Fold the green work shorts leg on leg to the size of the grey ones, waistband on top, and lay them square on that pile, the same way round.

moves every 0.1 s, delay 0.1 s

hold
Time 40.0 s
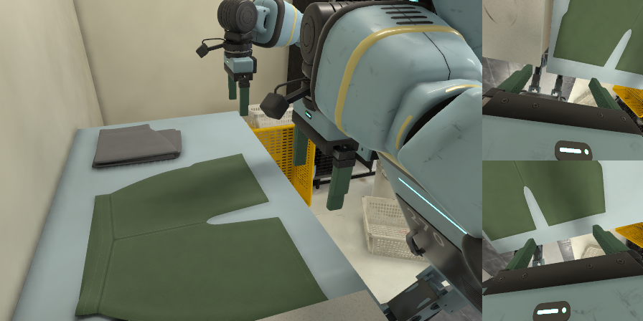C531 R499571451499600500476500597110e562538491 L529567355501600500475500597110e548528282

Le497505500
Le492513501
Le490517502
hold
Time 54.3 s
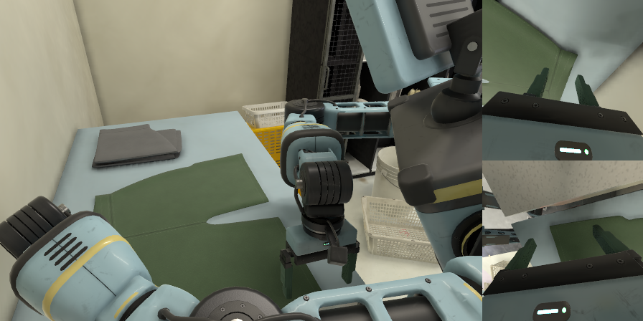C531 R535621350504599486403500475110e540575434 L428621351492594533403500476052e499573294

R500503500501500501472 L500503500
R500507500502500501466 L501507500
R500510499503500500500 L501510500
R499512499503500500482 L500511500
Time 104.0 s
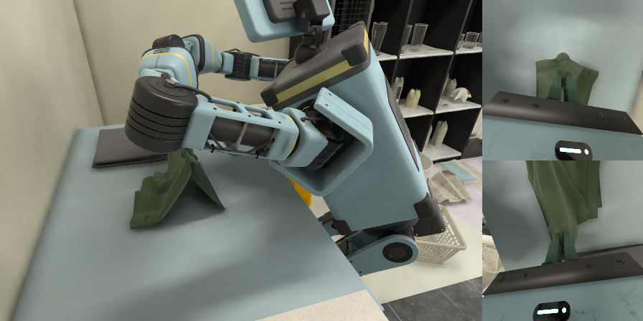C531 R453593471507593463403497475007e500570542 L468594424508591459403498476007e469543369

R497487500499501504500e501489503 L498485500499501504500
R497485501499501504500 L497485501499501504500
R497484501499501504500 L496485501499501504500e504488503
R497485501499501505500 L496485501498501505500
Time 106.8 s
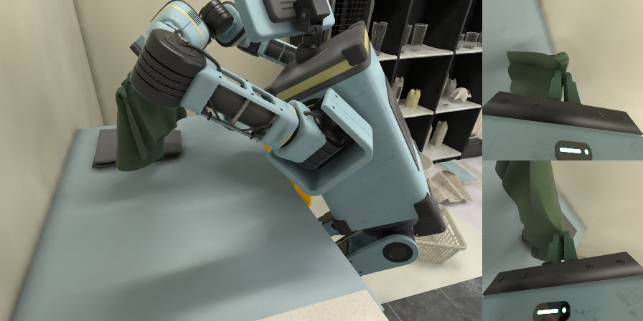C531 R443559498425566496436428528007e512552566 L426560454424564490436429528007e472529382

R492499521504514507500 L469498535504515508500e486522507
R492499521504514508500 L469498535504515507500e488519508
R492499521504515508500 L471498534504515507500e491515508
R493499520504515507500 L473499534504515508500e493512508
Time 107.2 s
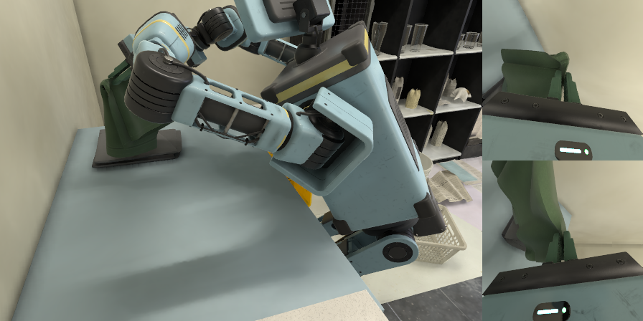C531 R440559506420558514449421535007e513550566 L414560468418557509449422535007e466538387

R493499519504513506500 L475499533505514507500e494510509
R493499519504512505500 L477499531505512506500
R493500518504510504500e500495497 L480500530504511504500
R493499517504509503500 L481500529504510503500
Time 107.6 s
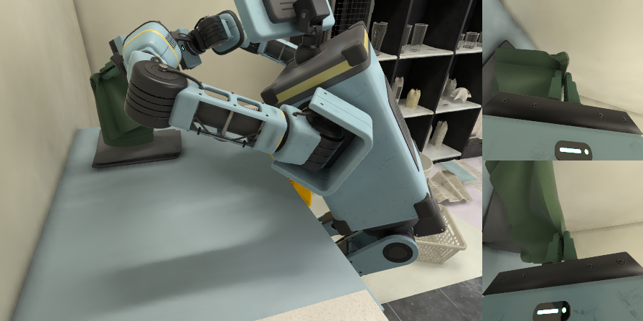C531 R437559516420548536466414539007e512549564 L401560484417547531466415539007e463542391

R493500517504508502500 L482499528504509503500
R492501516504508502500 L483500526504508503500
R492500515503508503500 L483500526504508502500
R492500514503507503500 L484500526504508502500
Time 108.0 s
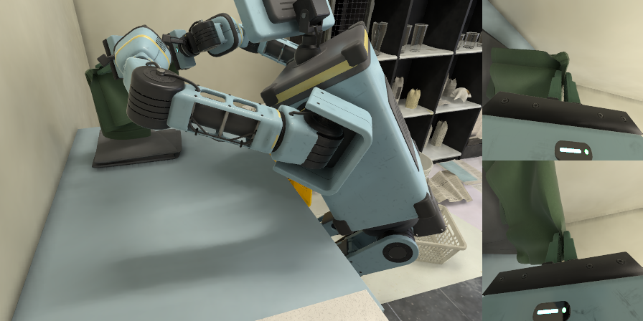C531 R433559523424543549474411538007e512548563 L393560496421542544474412539007e460546398

R492501514504507502500 L485500525504507502500
R492501514504507502500 L486501523504507502500
R492500513503507502500 L487500522504507502500
R492501512503507502500 L488500521504507502500
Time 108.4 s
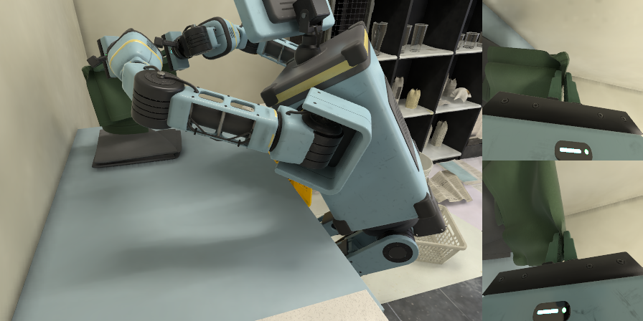C531 R430559529428539558480409536007e511548562 L388561506425539553479409537006e459550407

R492501512503506502500 L489500521503507503500
R493501512503506502500 L490501520503506502500
R493500511503506502500 L491501519503505502500
R493500509503505501500 L491500518503505502500
